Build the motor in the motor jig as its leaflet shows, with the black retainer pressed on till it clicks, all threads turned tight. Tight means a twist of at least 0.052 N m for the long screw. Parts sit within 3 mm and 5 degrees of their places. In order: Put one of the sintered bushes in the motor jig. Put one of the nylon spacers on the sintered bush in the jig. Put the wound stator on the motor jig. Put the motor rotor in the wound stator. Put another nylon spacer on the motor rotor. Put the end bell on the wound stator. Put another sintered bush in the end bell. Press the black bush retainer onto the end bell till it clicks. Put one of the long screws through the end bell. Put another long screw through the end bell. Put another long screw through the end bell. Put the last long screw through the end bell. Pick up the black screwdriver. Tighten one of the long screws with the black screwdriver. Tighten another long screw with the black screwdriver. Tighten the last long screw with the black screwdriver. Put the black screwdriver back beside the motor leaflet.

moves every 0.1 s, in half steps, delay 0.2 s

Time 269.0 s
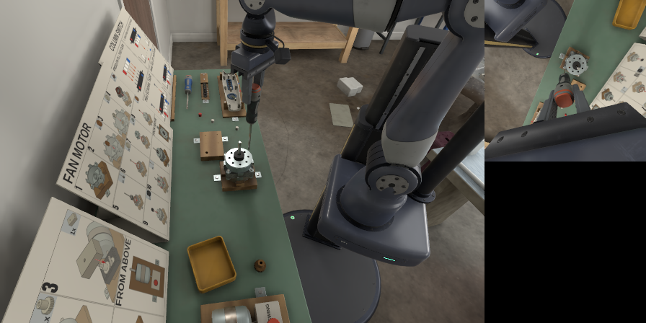C548 R510597390500600500437500422030e589527359

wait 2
R499500501
R499502501
R499504501
R500506500
R500508500
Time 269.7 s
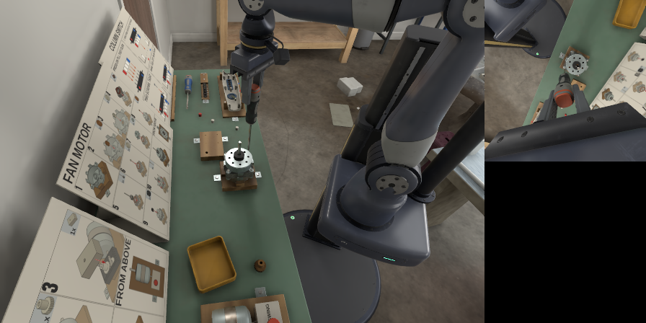C548 R510598390500600500437500423030e589527359

R500510500
R501508499
R501504499
R500500500
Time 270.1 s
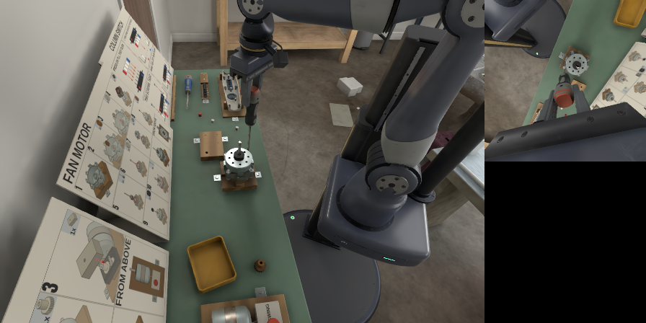C548 R510600390500600500437500423030e588527360

hold
hold
hold
hold
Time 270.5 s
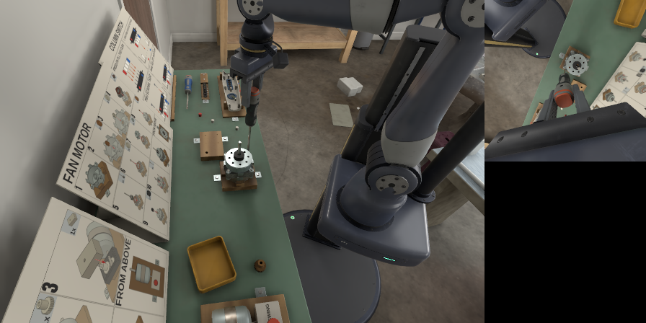C548 R510600391500600500437500423030e588527360

hold
R503502500500538500500
R504504502500580500500
R507506502500604500500
R506506500500614500500
R507506499500616500500
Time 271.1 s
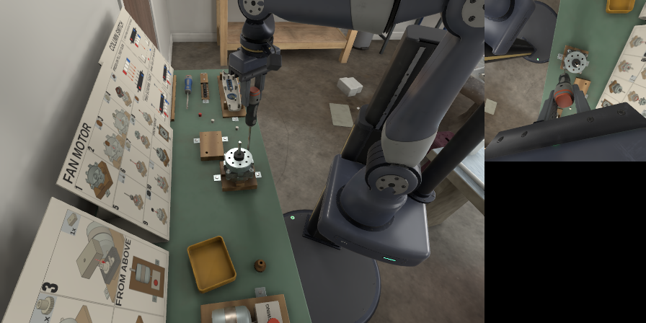C548 R511600391500600500412500453030e589527359

R506506497500618500500
R506506497500618500500
R504506496500618500500
R504506493500618500500
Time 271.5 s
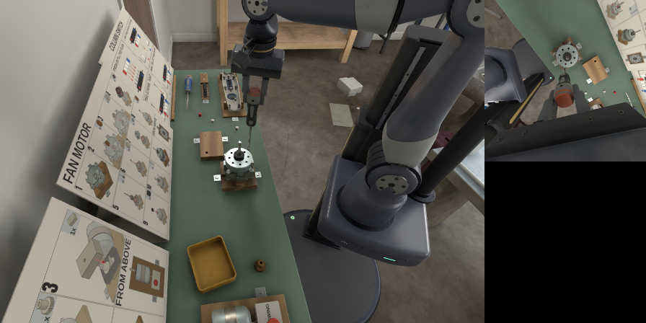C548 R512600391500600500404500528030e590526359

R503506492500618500500
R502506493500620500500
R499506493499618501500
R497506491500616500500
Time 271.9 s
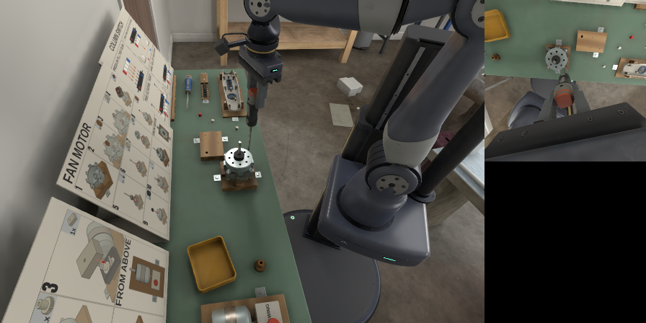C548 R513600390500600501462499592030e591526358

R496506493500618500500
R495506494500620500500
R493506496500618500500
R493506496500618500500
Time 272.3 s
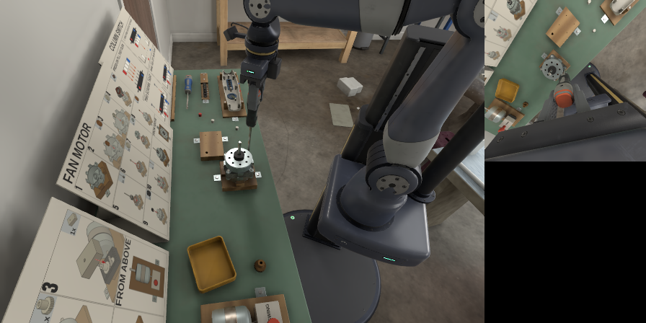C548 R513600388500600500558500582030e591526358

R493506498500618500500
R494506500500620500500
R493506501500618500500
R494506503500616500500
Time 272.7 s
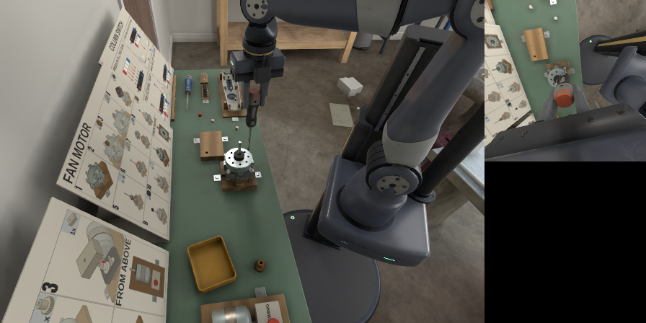C548 R511600387500600500599500517030e590526359

R494506503500618500500
R496506504501618501500
R497504506500616500500
R497504506500610500500
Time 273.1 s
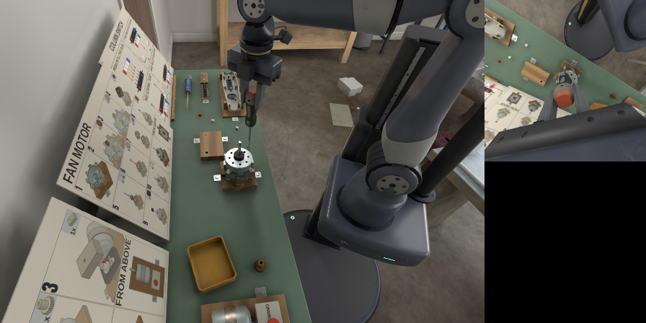C548 R510600388500600500567500426030e589527359

R498502504500588500500
R500500500500516500500
R502498496500442500500
R502498493500402500500
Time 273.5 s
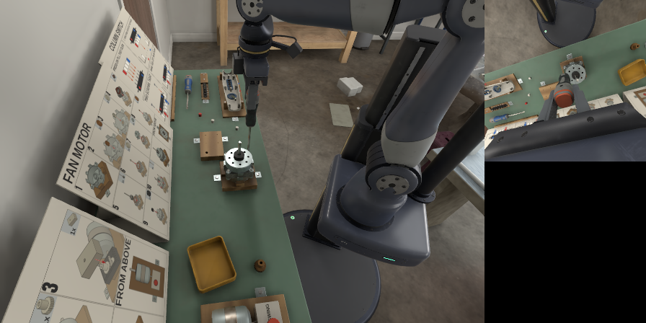C548 R510600389500600500506500400030e588527359

R502498493500390500500
R503498494500384500500
R506498495500384500500
R507500496500384500500
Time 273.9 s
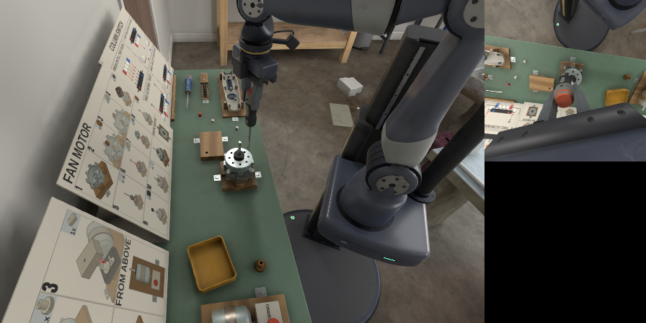C548 R510600388500600500563500423030e589527359

R506500497500382500500
R507500499500382500500
R507498502500382500500
R507498502500382500500
